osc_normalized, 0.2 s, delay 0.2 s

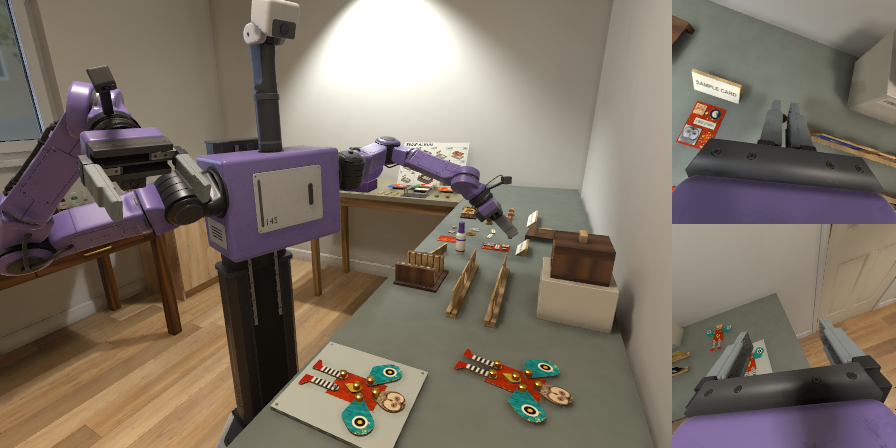R 430 -371 383, 87 11 -48, 13 -99 -1, 94. L 427 587 110, 59 34 -73, 50 -86 0, 12. Base. Camera 897 -481 472, -74 60 -29, 64 77 -4

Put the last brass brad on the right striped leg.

[0.000, 0.000, 0.000, 0.000, 0.000, 0.000, -1.00, 0.077, -0.289, 0.013, -0.005, 0.003, -0.090, 1.00, 0.000, 0.000, 0.000]
